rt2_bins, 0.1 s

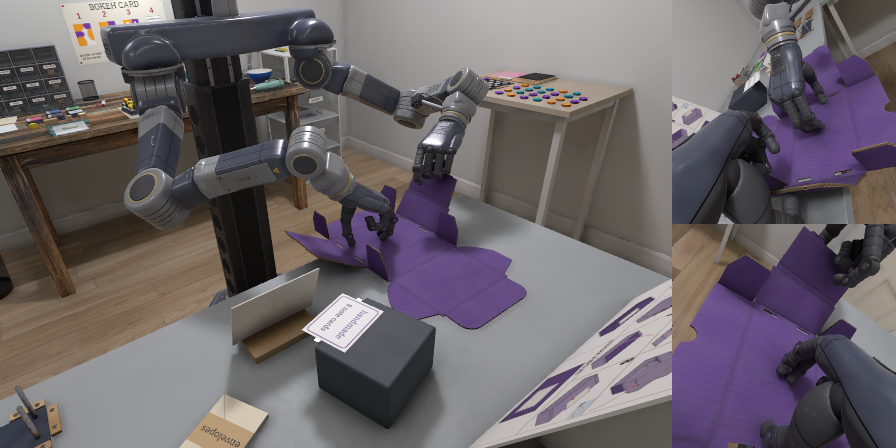R 536 7 17, 1 1 -100, 25 97 1, 51, tips 15 14 123, 24 81 125, 6 78 125, -9 41 64, -21 40 58. L 543 165 84, 9 -25 -96, -31 91 -27, 29, tips 16 -16 107, 16 -77 108, 6 -44 74, -10 -40 66, -21 -39 60. Base. Camera 1104 -466 473, -71 50 -50, 60 80 -5

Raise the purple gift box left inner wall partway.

0 128 128 128 128 128 128 122 128 128 128 128 128 128 128 128 128 128 128 128 128 128 128 128 119 134 128 128 128 181 128 128 128 128 128 128 128 128 128 128 128 128 128 128 128 128 128 128
